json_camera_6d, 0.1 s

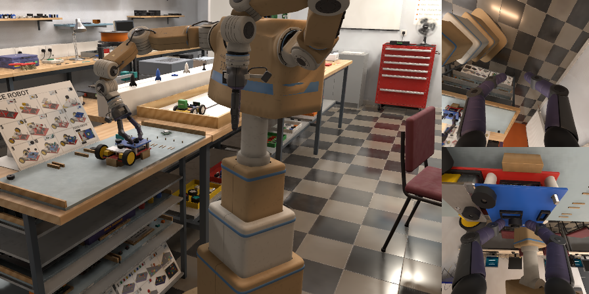R -341 -32 1665, 48 88 3, 46 -28 85, 35, tips 0 -27 146, 0 25 146. L 38 -65 1099, -2 95 32, -10 32 -94, 31, tips 0 24 146, 0 -23 147. Base. Camera 588, 2 -95 -32
{"right": {"position": [-0.341, -0.032, 1.665], "rotation": [-0.752, 0.389, 0.532, 0.455, -0.276, 0.846], "gripper": 0.035, "thumb": [0.000, -0.027, 0.146], "index": [0.000, 0.025, 0.146]}, "left": {"position": [0.038, -0.065, 1.099], "rotation": [0.995, 0.050, -0.089, -0.101, 0.318, -0.943], "gripper": 0.031, "thumb": [0.000, 0.024, 0.146], "index": [0.000, -0.023, 0.147]}, "base": [0.000, 0.000, 0.000]}

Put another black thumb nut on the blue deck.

{"right": {"position": [-0.341, -0.030, 1.666], "rotation": [-0.754, 0.385, 0.532, 0.457, -0.274, 0.846], "gripper": 0.035, "thumb": [0.000, -0.026, 0.146], "index": [0.000, 0.026, 0.147]}, "left": {"position": [0.038, -0.065, 1.099], "rotation": [0.995, 0.049, -0.090, -0.101, 0.319, -0.942], "gripper": 0.031, "thumb": [0.000, 0.024, 0.146], "index": [0.000, -0.024, 0.147]}, "base": [0.000, 0.000, 0.000]}
